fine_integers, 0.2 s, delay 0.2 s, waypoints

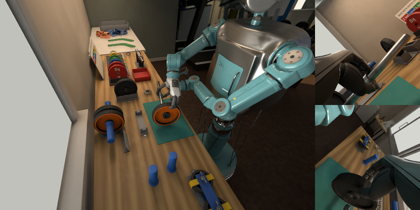R 446 37 972, 16 -2 -99, 16 99 0, 23, tips 15 26 124, 21 63 126, 4 64 125. L 448 -147 906, 64 -9 -76, -75 13 -64, 25, tips 15 -25 124, 21 -62 125, 4 -68 125. Base. Camera 692 589 1479, -22 -73 -65, -96 29 0
44574,3732,97235,2390,29656,-148,2273,1537,2568,12425,2148,6270,12562,445,6413,12510,44812,-14716,90631,-16749,19711,-7046,2469,1531,-2503,12410,2131,-6188,12509,389,-6756,12518,0,0,0

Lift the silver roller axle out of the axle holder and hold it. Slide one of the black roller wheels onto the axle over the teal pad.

44553,3738,97320,2392,29637,-150,823,1738,4564,11832,2039,4712,11988,450,5970,12319,44547,-13411,90389,-16283,19350,-5895,1009,1539,-4404,11832,2094,-5476,12301,489,-5756,12118,13,28,0
